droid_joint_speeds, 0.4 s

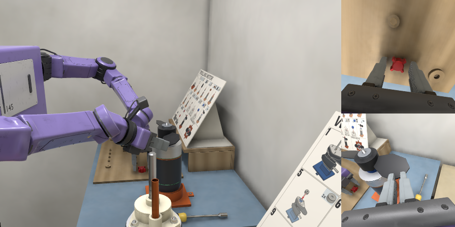R joints 84 55 81 120 -141 -33 -115, 550 -49 234, 65 60 -47, 68 -73 0, 12. L joints 83 53 68 106 56 77 137, 453 230 31, 0 0 -100, 98 22 0, 48. Torso joints 746. Base. Camera 598 -827 535, -3 97 -26, 100 3 0

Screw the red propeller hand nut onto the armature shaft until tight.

[0.00, 0.00, 0.00, 0.00, 0.00, 0.00, 0.00, 0.87, 0.00, 0.00, 0.00, -0.01, 0.01, 0.00, -0.03, 0.58, 0.000, 0.000, 0.000, 0.000]
